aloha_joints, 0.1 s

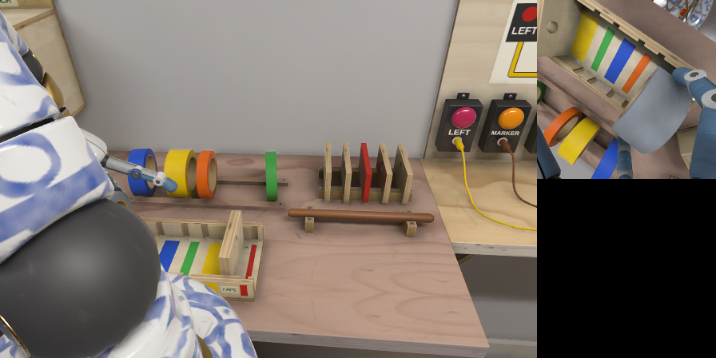R joints -61 26 -26 123 -7 45 -49, 354 153 119, 1 -34 -94, -1 94 -34, 142, tips 0 -112 126, 56 33 147, -57 28 148. Torso joints 554. Base. Camera -113 -163 527, 81 11 -58, 11 -99 -4
[-1.071, 0.458, -0.453, 2.148, -0.116, 0.783, -0.855, 1.00, 0.000, -0.112, 0.126, 0.056, 0.033, 0.147, -0.057, 0.028, 0.148, 0.554, 0.000, 0.000, 0.000]

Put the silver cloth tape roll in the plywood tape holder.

[-1.070, 0.503, -0.434, 2.144, -0.115, 0.752, -0.857, 0.91, 0.000, -0.111, 0.127, 0.040, 0.028, 0.148, -0.041, 0.027, 0.148, 0.554, 0.000, 0.000, 0.000]
